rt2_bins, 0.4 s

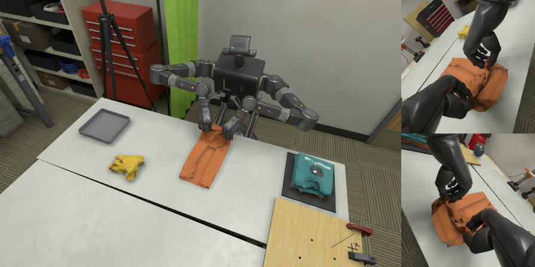R 469 -43 79, -6 0 -100, 88 48 -5, 0, tips 17 45 121, 21 61 126, 4 58 125, -13 54 122, -28 55 109. L 471 78 78, -6 0 -100, -85 52 6, 0, tips 17 -46 121, 21 -60 126, 4 -54 124, -12 -52 121, -28 -53 109. Base. Camera 1349 261 1026, -63 -25 -73, -39 92 2

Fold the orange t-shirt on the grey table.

0 147 128 149 128 140 128 255 128 128 128 128 128 128 128 128 128 128 128 128 128 128 128 147 128 149 129 139 128 255 128 128 128 128 128 128 128 128 128 128 129 128 128 128 128 128 128 128
